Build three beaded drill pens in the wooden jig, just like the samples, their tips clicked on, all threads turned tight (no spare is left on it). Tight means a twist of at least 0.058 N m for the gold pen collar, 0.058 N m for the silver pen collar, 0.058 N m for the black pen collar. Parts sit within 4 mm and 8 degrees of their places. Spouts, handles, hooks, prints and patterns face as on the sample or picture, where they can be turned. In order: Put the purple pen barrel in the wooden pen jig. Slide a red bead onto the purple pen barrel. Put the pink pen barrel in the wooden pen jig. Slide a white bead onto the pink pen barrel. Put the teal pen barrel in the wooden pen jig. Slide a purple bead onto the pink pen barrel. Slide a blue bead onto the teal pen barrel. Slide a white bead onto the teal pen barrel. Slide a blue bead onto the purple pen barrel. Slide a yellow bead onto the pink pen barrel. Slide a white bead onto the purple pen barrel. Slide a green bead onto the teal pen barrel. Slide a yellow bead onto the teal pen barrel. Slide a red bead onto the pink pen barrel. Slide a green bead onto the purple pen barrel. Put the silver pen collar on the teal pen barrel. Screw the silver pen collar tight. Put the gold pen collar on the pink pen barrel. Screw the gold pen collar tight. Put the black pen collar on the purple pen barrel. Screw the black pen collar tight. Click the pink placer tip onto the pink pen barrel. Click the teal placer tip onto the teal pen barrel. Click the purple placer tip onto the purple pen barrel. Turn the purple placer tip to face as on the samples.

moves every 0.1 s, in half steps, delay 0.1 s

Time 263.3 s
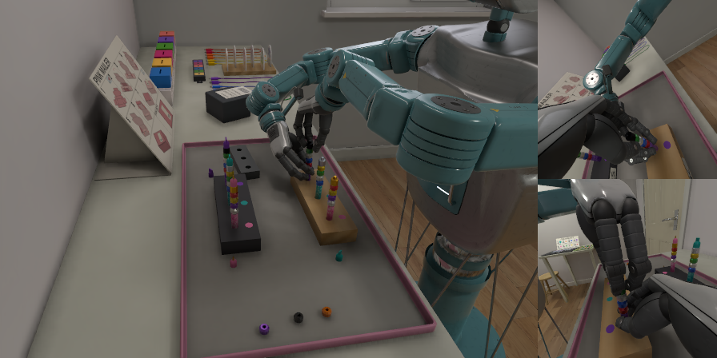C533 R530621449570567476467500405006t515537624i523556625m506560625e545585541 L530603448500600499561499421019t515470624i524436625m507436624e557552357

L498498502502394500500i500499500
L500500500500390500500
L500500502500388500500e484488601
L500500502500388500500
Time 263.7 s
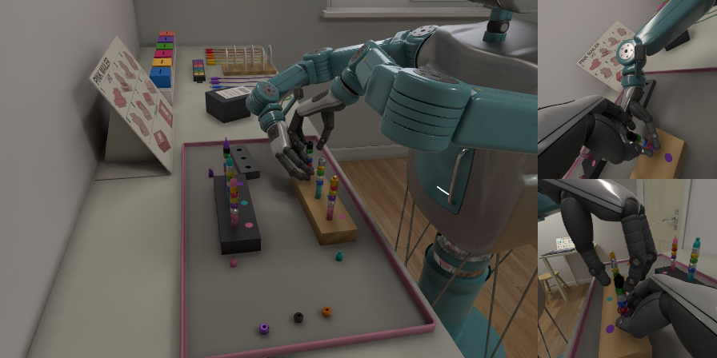C533 R530621449570567476468500405006t515537624i523556625m506560625e545585541 L530603448501600500599500484023t515472625i524435625m507434625e553548371

L500500500498390500500e497500601
L502500500498390498500t500494500i499504500m500504500e504496596
L502500500498390498500m500505500e511488589
L502500500498406500500t500494500i500504500m500505500e512492569
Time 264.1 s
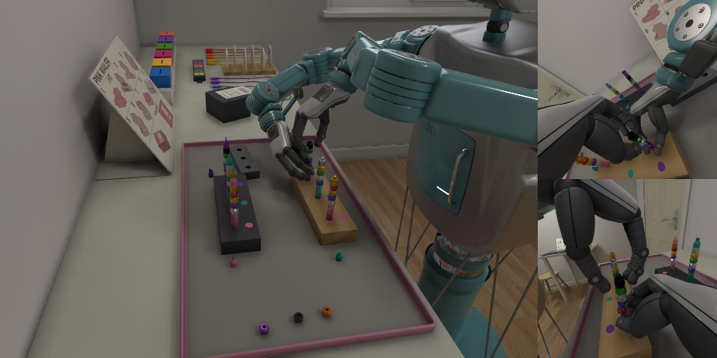C533 R530621449570567476468500405006t515537624i523556625m506560625e545585541 L530603448501600500574499567018t515469625i524436625m507436625e553547395

L500502500500448502500t500495500i500504500m500505500
L500502500500500502500i500504500m500505500
L500502500500556500500t500498499i500501500m500501500
L500502500500596500500t501493497i499502499m500502498
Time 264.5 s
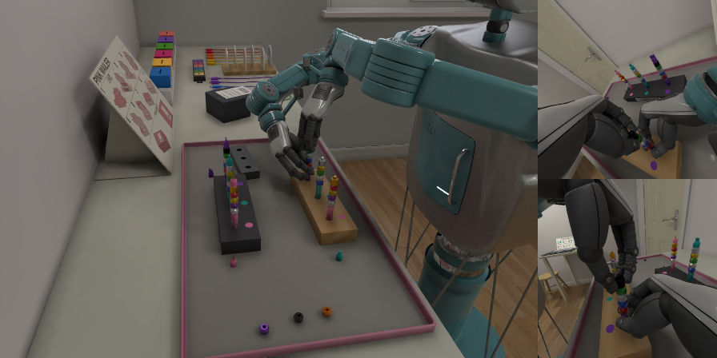C533 R530621449570567476467500405006t515537624i523556625m506560625e545585541 L530603448500600500555500583009t515465625i524440626m507442625e554545397

L500502500502612500500t502487495i499505498m499504497
L500500500500614498500t502485495i499507497m499505497
L500500500500614498500t502487496i499508497
L500500500502614500500t502489496i498509497m500502500e510508394
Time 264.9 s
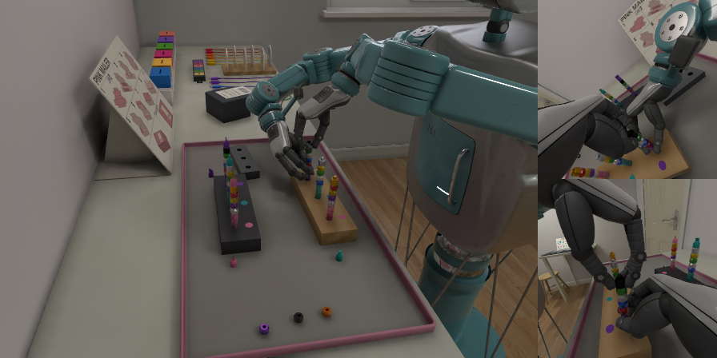C533 R530621449570567476467500405006t515537624i523556625m506560625e545585541 L530603448501600500598499519004t514461623i524439625m506445623e553544378

L500500498502614500500i498510497
L500500498500612500500t503489496
Rt499514495m501493497 L500500500500604500500
L500500502502598500500
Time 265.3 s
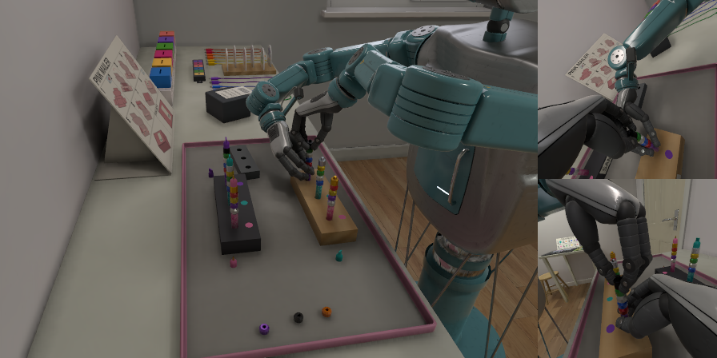C533 R530621449570567476468500405006t515537624i523556625m506560625e545585541 L530603448500600499581499442003t514461623i524439625m506446623e556549359

L500500502502594498500
L500500500500590500500
L500500500500590500500t502493498i499506498
L500500500500596500500t500499500i500501500m500501500e484564532
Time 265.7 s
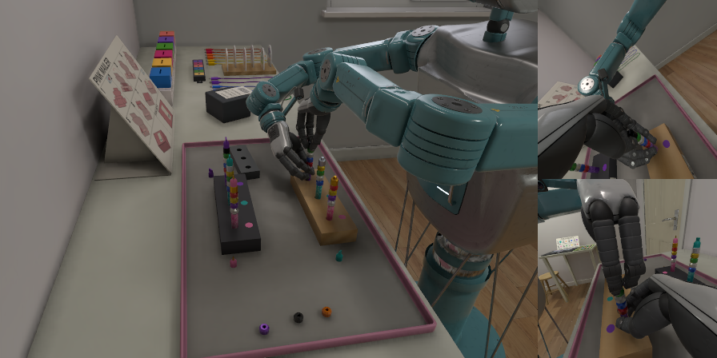C533 R530621449570567476467500405006t515537624i523556625m507560625e545585541 L530603448500600500529500404003t514461623i524439625m506446623e556556357

L500500500502584500500t500501500i500499500m500499500
L502500500502516500500t500501500i500498500m500498500
L502500500498446502500t500501500i500498500m500497500
L502500498498412502500t500502500i500497500m500496501
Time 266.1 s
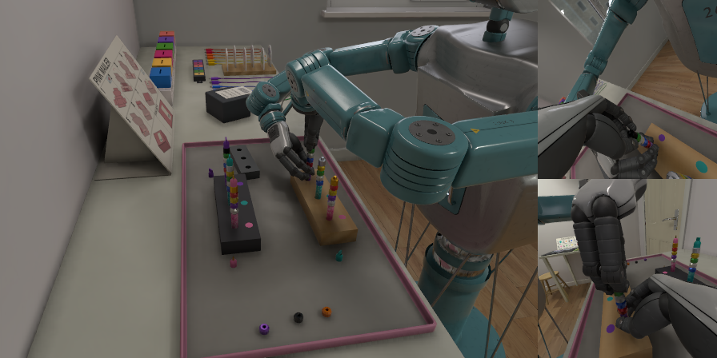C533 R530621449570567476468500405006t515537624i523556625m507560625e545585541 L530603448501600500498500400007t513463624i524437625m506445623e555561358

L502500500500406500500t501507500i500496500m500492501
Rt501514494m499493497 L500500502500406500500t502509500i500498500m500491501
L500500502500404500500t502506500m501491501
L500500500502400500500m501497501
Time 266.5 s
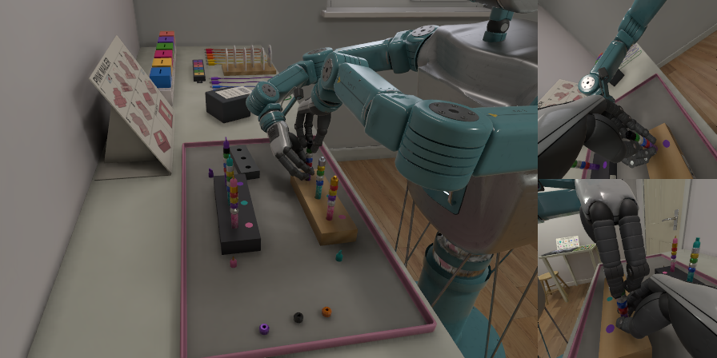C533 R530621449570567476467500405006t515537623i523556625m507560625e545585541 L530603448501600499560499420021t515470624i524434625m506436624e556552358

L500498500502394500500
L500498502500388500500t500501501
L500500502500386500500
L500500500500386500500e487490607
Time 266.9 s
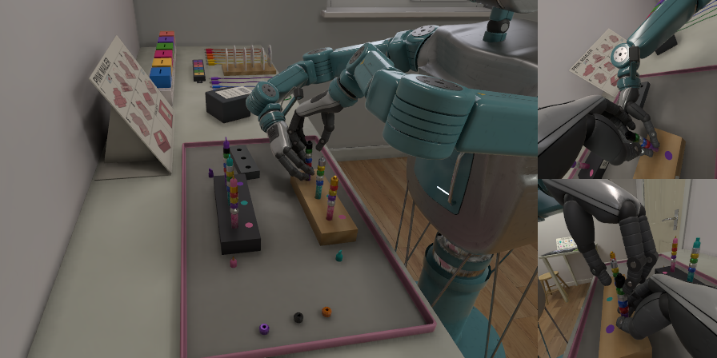C533 R530621449570567476468500405006t515538623i523556625m507560625e545585541 L530603448501600500599499484023t515472624i524434625m507434625e553549373

L500500500498384500500
L502500500498384500500t500496500i500503500m500503500e502488604
L502500500498386500500t500494500i500505500m500505500e508492595
L502500500498394500500t500494500i500505500m500505500e514486584
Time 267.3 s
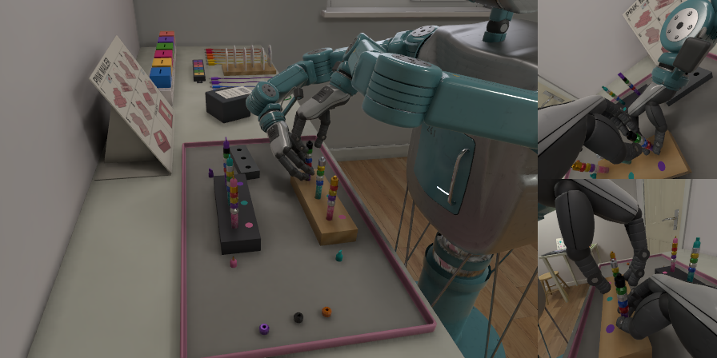C533 R530621449570567476468501405006t515538623i523556625m507560625e545585541 L530603448500600501579499562020t515470625i524436625m507436625e553547394

L502500500498432500500t500494500i500506500m500505500
L502498502500480500500t500498500i500503500m500502500
L500500500502540500500t500495498i499503499m500502499
L498502500502588500500t501490496i498504498m499503498
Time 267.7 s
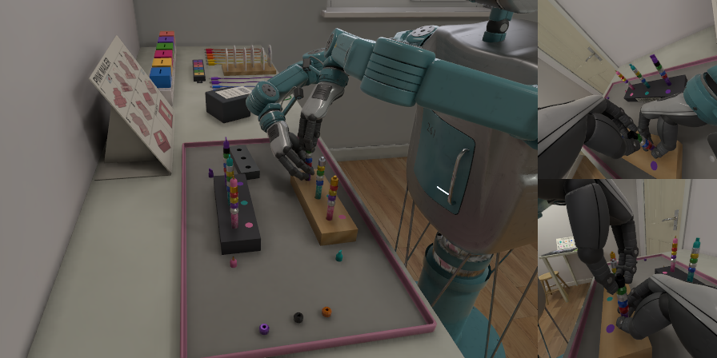C533 R530621449570567476468500405006t515538623i523556625m507560625e545585541 L530603448500600500549500587010t515466625i525440626m507441625e554546400

Rt502513496m499491496 L500500498500610500500t501491497
L502500498500614500500t501492497i499506498m500503499
L500500500500614500500t501491497i499507498m500503499
L500500500500614500500t501490497i499508498m500503499
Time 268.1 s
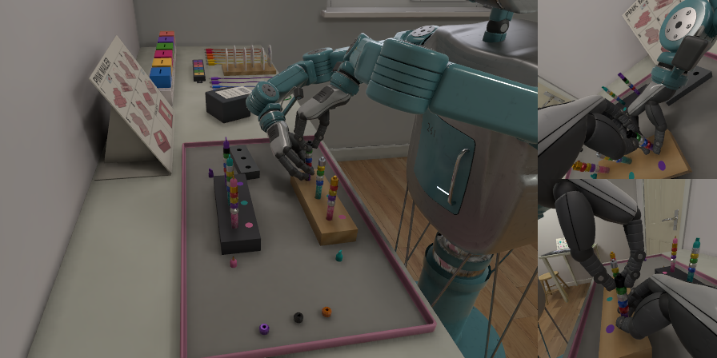C533 R530621449570567476467500405006t515537623i523556625m506560625e545585541 L530603448500600500594500535007t515463624i524440625m506442624e553543385

L500500500500614498500t502488496i499508497m500504498
L500500500500612498500
L500500500502606500500t502487496i498508497m500505498e517524424
L500498500502600500500e515514448
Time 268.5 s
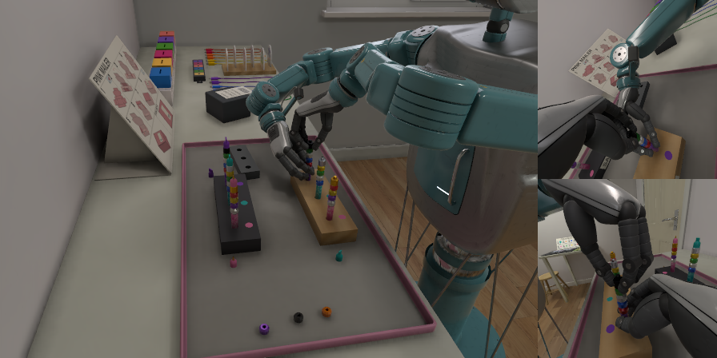C533 R530621449570567476467500405006t516537624i523556625m506560624e545585541 L530603448500600499585499447006t515463623i524441625m506443624e556549360

L500498500502594500500
L500498500502590500500
L498500500500590500500
L498500502500596500500e485566526
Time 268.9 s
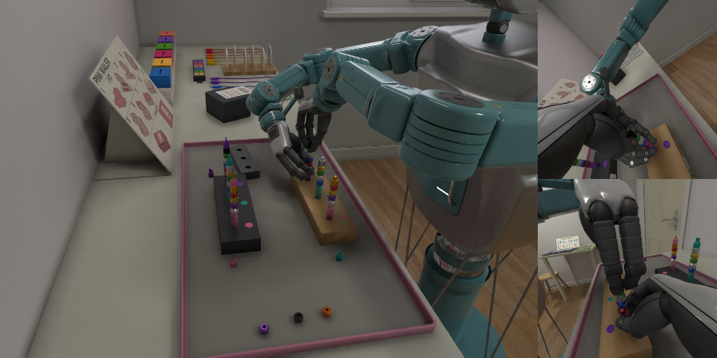C533 R530621449570567476467500405006t516537624i523556625m506559624e545585541 L530603448500600500541500409006t515463624i523441625m507443624e557552356

L500500502500598500500
L502500500502572500500
Rt500514495m500493498
L502498500500508500500t502489496m499504499
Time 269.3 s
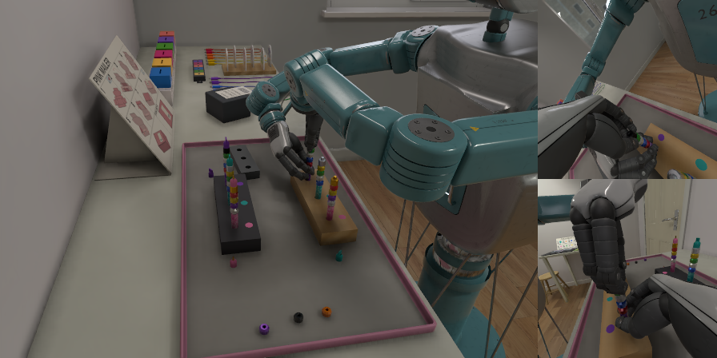C533 R530621449570567476468500405006t516537624i523556625m506559624e545585541 L530603448501600501480501402006t515463624i523441625m506443624e554563362

Lt502492497i499506498m500502499
Lm500502499
L500500500500494500500t501495498i500504499m500501499
L500500500500484500500t500499500i500501500m500501500
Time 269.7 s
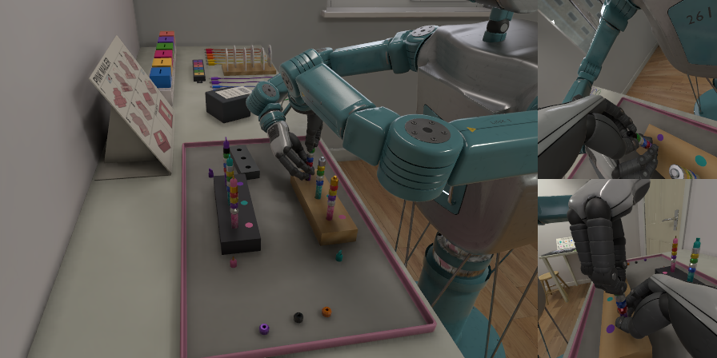C533 R530621449570567476468500405006t516537624i523556625m507559625e545585541 L530603448501600501477501403006t515463624i524441625m506443624e554564363

L500500500498466502500t499500500i500499500m500499500
L500500500498438502500t500501500i499498500m500498500
L500500498500416500500t501501500i500497500m500498500
L502498498502408500500t501502500i500497500m500497500
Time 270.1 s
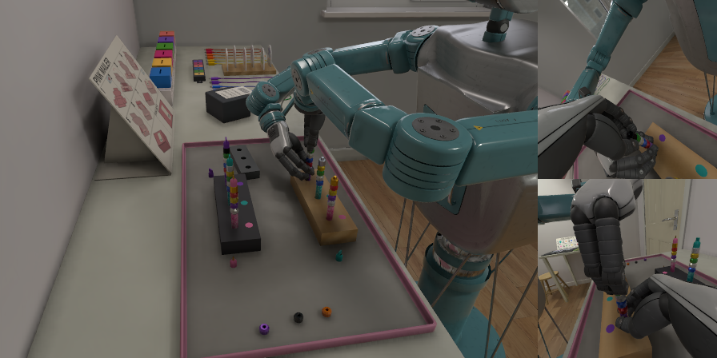C533 R530621449570567476467500405006t516537624i523556625m507560625e545585541 L530603448500600499510499400010t514465624i523439625m506442624e556558357

L502500500500408498500t501506500i500495500m500494500
L502500502500406498500t501506500i500497500m500493501
L500500502500402500500
L498498500500396500500m500498501
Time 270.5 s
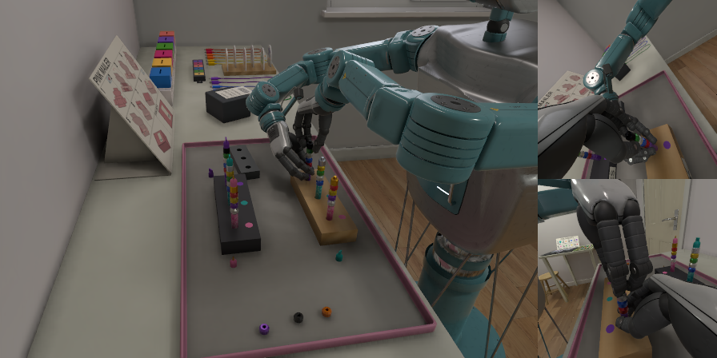C533 R530621449570567476467500405006t515537624i523556625m507560625e545585541 L530603448501600499569499428021t515471624i524435625m506435625e556550359

L498498502502392500500
L500500502502390500500
L500500502500390500500
L500500500498388500500e490494602
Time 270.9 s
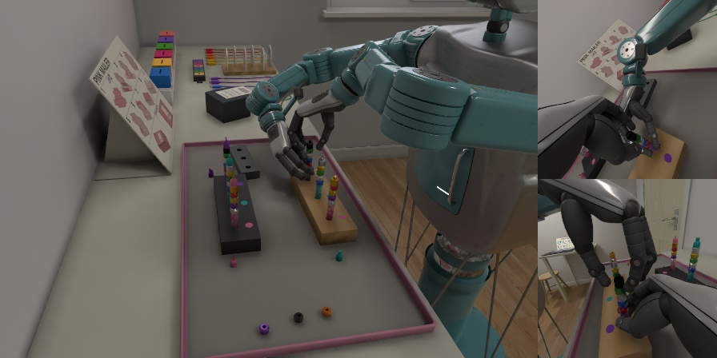C533 R530621449570567476468501405006t515537624i523556625m507560625e545585541 L530603448501600501600499496023t515472624i524435625m506434625e553548376

L502500500498388500500
L502500500498390500500t500495500i500504500m500505500e504498596
L502500500498390498500e512484592
L502500500498410500500i500505500m500505500
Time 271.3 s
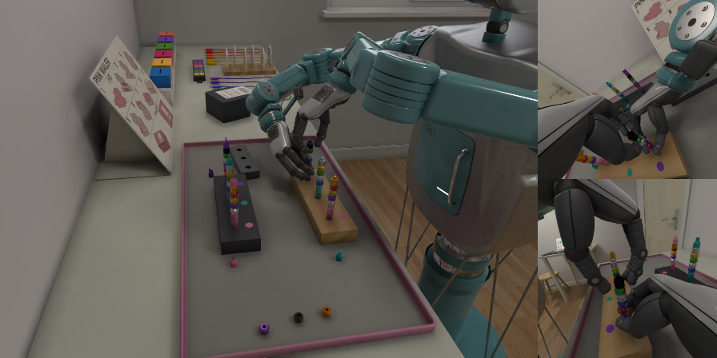C533 R530621449570567476468501405006t515537624i523556625m507560625e545585541 L530603448500600501579499561021t515471624i524435625m506435626e552548391

L500500500500452500500t500496500i500505500m500505500
L500502500500506500500i500505500m500505500
L500500500500562500500t500499500i500503500e497482459
L500500500500598500500t500496499i499502499m500502499
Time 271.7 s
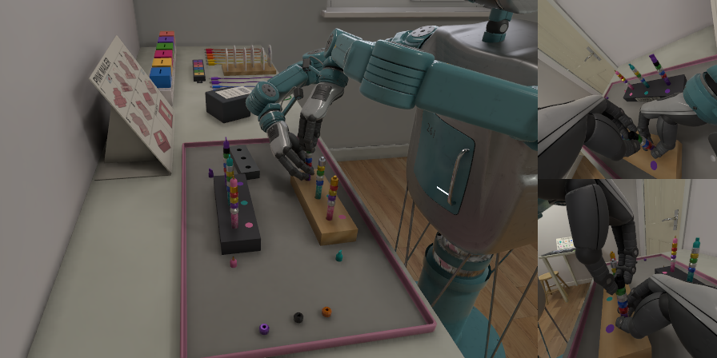C533 R530621449570567476468500405006t515537624i523556625m507560625e545585541 L530603448501600500552500586010t515466624i524441626m506442626e554547399

L500500498502612500500t501490497i499504498m500503498
L500500500502614500500t502485495i499507497m500505497
L500500500500614500500t502487495
L502500500500614500500t502488496i498510497m500504498
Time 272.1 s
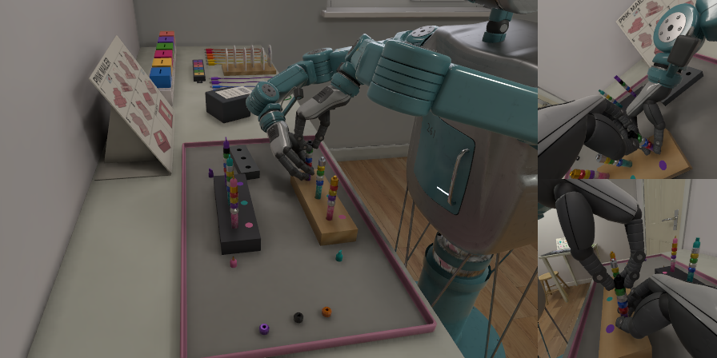C533 R530621449570567476467500405006t515537624i523556625m507560625e545585541 L530603448500600500599500517005t515463623i524440625m506446623e553544377

L502500500500614500500i498511497e515516401
L500498500502610500500i498511496
L500500500502604498500t503488496i498511496m499503499
L500500500500598498500
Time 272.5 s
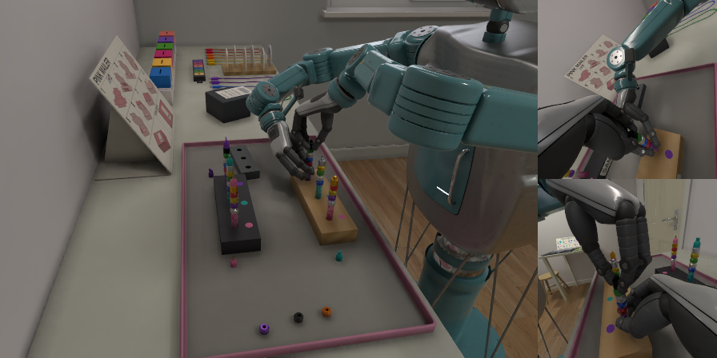C533 R530621449570567476467500405006t515537624i523556625m507560625e545585541 L530603448500600500586500448004t514463623i525441626m507447623e556547362

L500498500500592500500
L500498502502590500500
L500500502502592500500t502493498i498506498m500501500e490558510
L500500500500598500500t500499500i500501500m500499500
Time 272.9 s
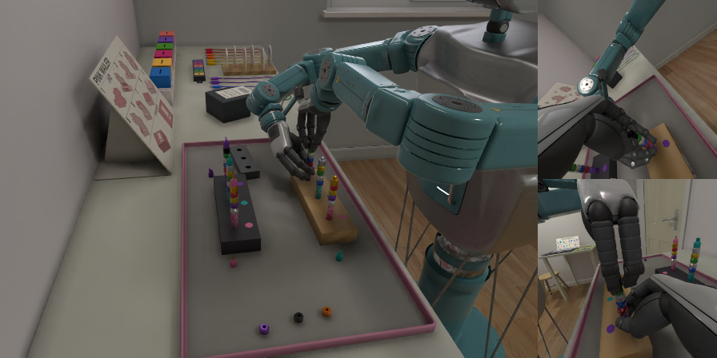C533 R530621449570567476467500405006t516537624i523556625m507560625e545585541 L530603448501600500535500406003t514463623i525441625m506448623e557554356

L502500500500580500500t500501500i500499500
L502500500500508502500t500501500i500499500m500498500
L502500500500440502500t500502499i500498499m500497500
L502498498500410500500i500497499m500496500
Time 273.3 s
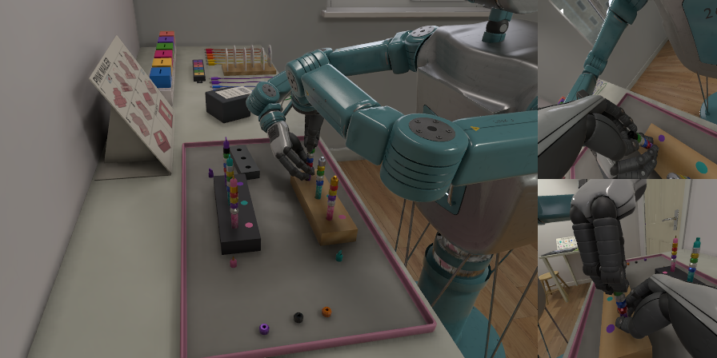C533 R530621449570567476468500405006t516537624i523556625m507560625e545585541 L530603448501600500492500400007t514465624i525440626m506447623e555562360

L502500500500406500500t501507500i500494500m500490501e509462481
L500500500500406500500m501488502
L500500500500404500500t501504501m501488502
L500498500500400500500i499500500m501496501
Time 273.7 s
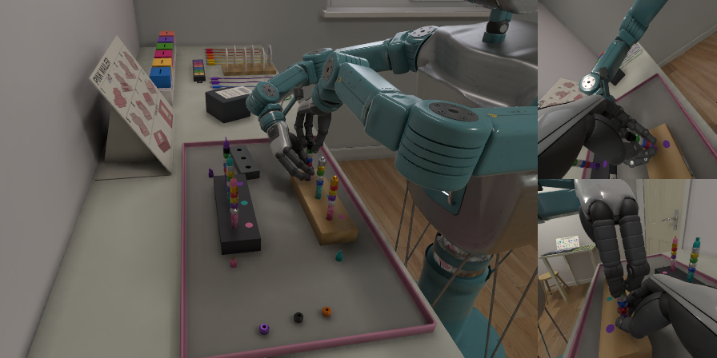C533 R530621449570567476467500405006t516537624i523556625m507560625e545585541 L530603448501600500561499421022t515471624i524434625m506435624e556552358

L500498502500392500500m500501501
L500500502500388500500
L500500502500386502500
L500500500500384502500
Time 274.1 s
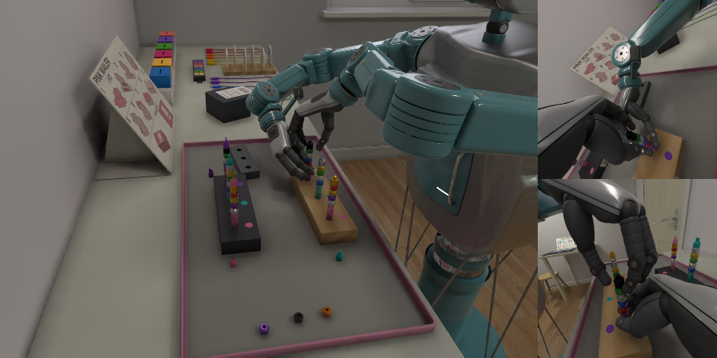C533 R530621449570567476467500405006t515537624i523556625m507560625e545585541 L530603448501600500597499476023t515472624i524434625m506434626e553549368

L500500500498384500500e494498605
L502502500498386498500t500497500i500503500m500504499e505484602
L502500500498386500500t500495500i500505500m500506499e510488595
L502500500498396500500e514486584
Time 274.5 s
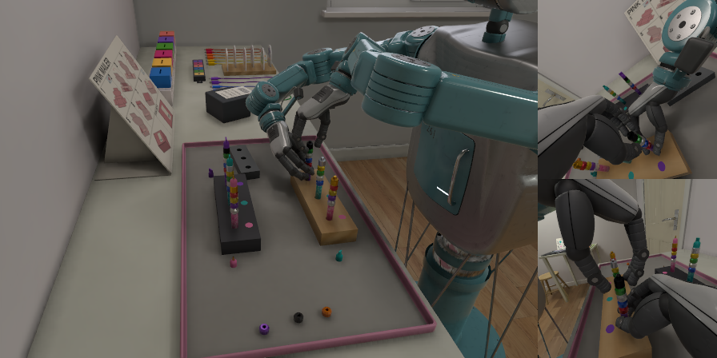C533 R530621449570567476468500405006t515537624i523556625m507560625e545585541 L530603448501600500577499563019t515470624i524436625m506436625e553547394

L502500500500436500500t500496500i500505500m500505500
L500498500500488500500t500496500i500505500
L500500500500548500500t500498500i500502500m500501500
L500502500500590500500t501495498i500502499m500501499
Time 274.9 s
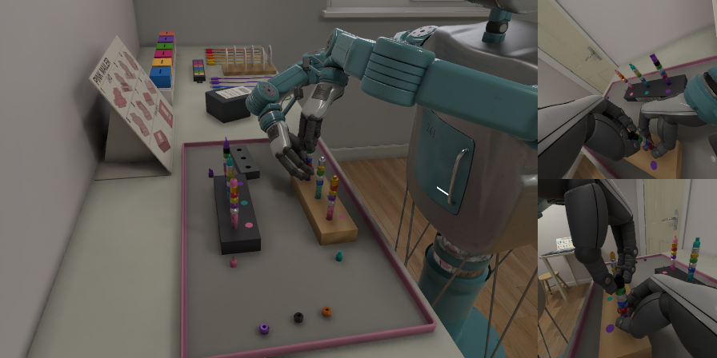C533 R530621449570567476467500405006t515537624i523556625m507560625e545585541 L530603448501600500553500585010t515466625i524441626m506442625e554545398

Ri499497499m499492496 L500500500502610500500t501490497i499504498m500503498
L500500500502614500500t501486495i499507497m500505497e495502400
L500500500502614500500t501488496
L500500500500614500500t501488496i498509497m499505499
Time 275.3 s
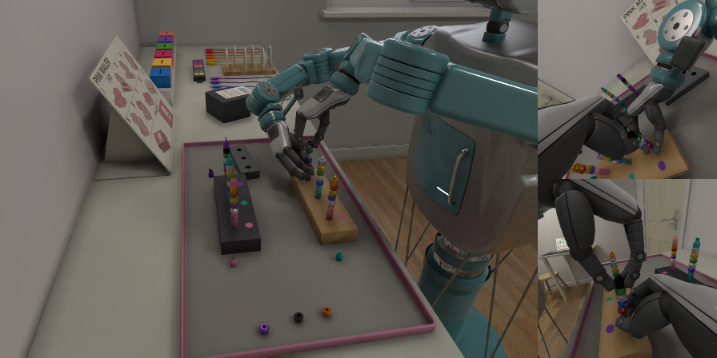C533 R530621449570567476467500405006t516537624i523556625m506559625e545585541 L530603448500600500595500532007t515464624i524441625m506444624e553544384

L500498498500614500500m499504499
L500500500500612500500i498510497m500503499e518520408
L500500500500606500500t501488496
L502500500500600498500e515512450
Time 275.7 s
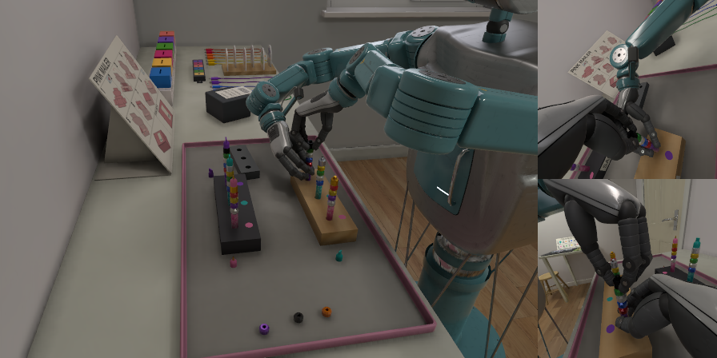C533 R530621449570567476467500405006t516537624i523556625m506559624e545585541 L530603448500600499584500445005t515463623i524441625m506446623e556549360

L500500500502594498500
L498498500502590500500t500492498i499508498m500500501
L500498502502590500500
L500500502500596500500e485566528
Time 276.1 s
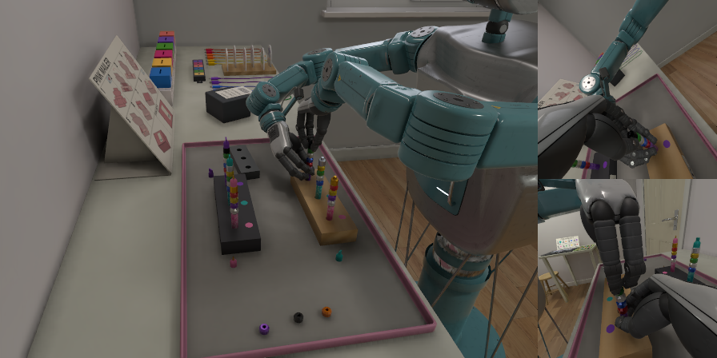C533 R530621449570567476467500405006t516537624i523556625m506559624e545585541 L530603448501600500539500408006t516463624i524441626m506445624e557553356

Rt498514494m500494498 L502502500500598500500t500490497i498509497m500502499
L502502500502568500500
L502500500t499492498m500501500
L502500500500506502500i498508497m500500501
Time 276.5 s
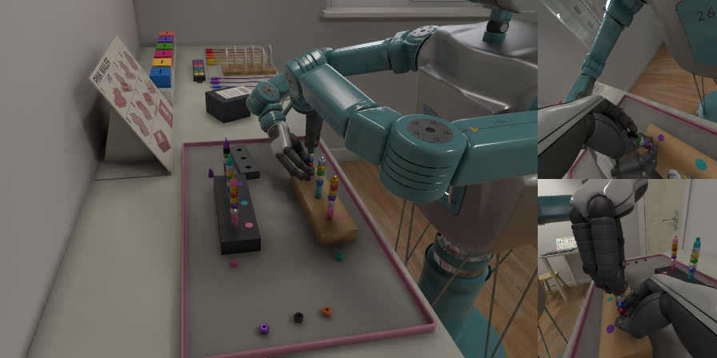C533 R530621449570567476467500405006t516537624i523556625m507559624e545585541 L530603448501600501478501403005t516464624i524441626m506446624e554564363

hold
L500500500i499507498
Rt498520492i499494498m499491497 L500500500498496500500t499495499i499504499
Rt499521491i499493497 L500500500498484500500t500499500i500501500
